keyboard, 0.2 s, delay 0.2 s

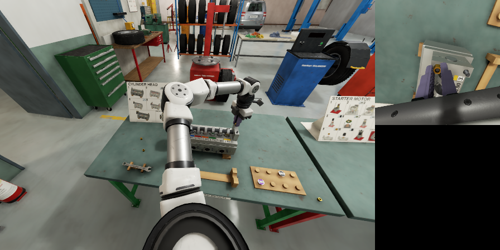R 277 482 515, 1 100 -1, 29 -1 -96, 13. Base. Camera 1476, 0 69 72, 100 0 0

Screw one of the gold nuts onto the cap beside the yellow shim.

> e22 x13
